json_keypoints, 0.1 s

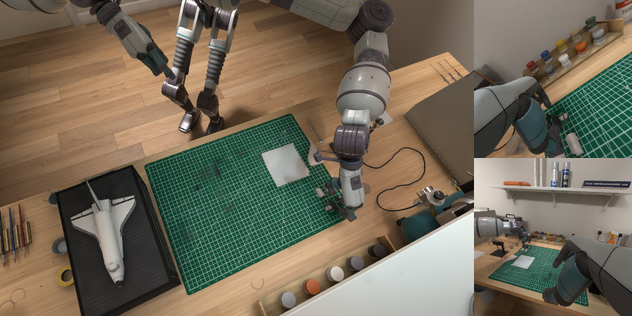R 483 156 304, -22 47 -86, 72 67 18, 35, tips 21 20 153, 22 96 155, 9 54 93. L 580 790 36, 1 1 -100, -73 -68 -1, 29, tips 24 -24 133, 25 -92 135, 8 -55 93. Camera 965 512 904, -43 -10 -90, -35 93 7
{"right": {"points": [510.2, 100.2, 406.7, 463.6, 137.7, 299.2, 502.8, 174.3, 308.8], "thumb": [21.2, 20.2, 153.5], "index": [21.6, 96.1, 155.2], "middle": [8.8, 54.1, 92.5]}, "left": {"points": [578.7, 788.3, 156.1, 561.5, 773.0, 35.8, 597.5, 806.4, 36.4], "thumb": [24.0, -23.7, 133.3], "index": [24.5, -91.8, 134.8], "middle": [8.3, -54.6, 93.3]}}

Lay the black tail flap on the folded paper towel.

{"right": {"points": [510.0, 99.9, 406.8, 463.4, 137.4, 299.3, 502.7, 174.1, 308.9], "thumb": [21.3, 20.0, 153.5], "index": [21.6, 96.2, 155.2]}, "left": {"points": [578.7, 787.2, 140.1, 561.6, 772.1, 19.8, 597.6, 805.1, 20.4], "thumb": [24.0, -23.5, 133.3], "index": [24.3, -92.1, 135.1], "middle": [8.0, -54.1, 93.1]}}
